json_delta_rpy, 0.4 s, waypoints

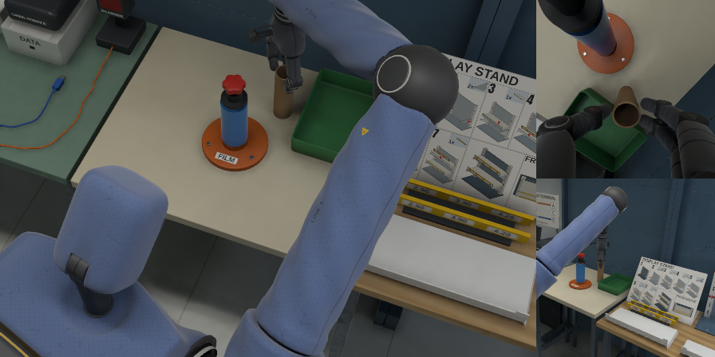R 748 173 137, 0 0 -100, 60 80 0, 46, tips 0 -35 176, 15 33 178, -15 33 178. Camera -167 -453 1445, 44 31 -84, 62 -79 2

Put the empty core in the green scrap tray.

{"arm": {"position": {"x": -0.2, "y": 0.0, "z": -3.0}, "rotation": {"roll": 0.1, "pitch": 0.0, "yaw": 0.0}, "grip": 0.13, "thumb": {"thumb_x": 0.0, "thumb_y": 14.5, "thumb_z": -3.3}, "index": {"index_x": 0.0, "index_y": -11.3, "index_z": -1.7}, "middle": {"middle_x": 0.0, "middle_y": -12.5, "middle_z": -2.3}}}
